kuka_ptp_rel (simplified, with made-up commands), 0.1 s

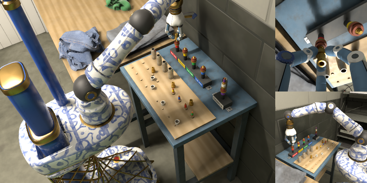R joints 2 53 46 67 -36 74 -171, 596 211 121, -1 1 -100, -85 -52 0, 16, tips 0 -15 146, 14 8 147, -14 8 146. Torso joints 498. Base. Camera 1 -877 1101, 19 65 -74, 89 -43 -14

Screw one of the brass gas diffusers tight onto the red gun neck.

PTP_REL {A1 0.00, A2 0.17, A3 -0.07, A4 0.04, A5 -0.07, A6 -0.20, A7 0.00}
GRIP(1.2)
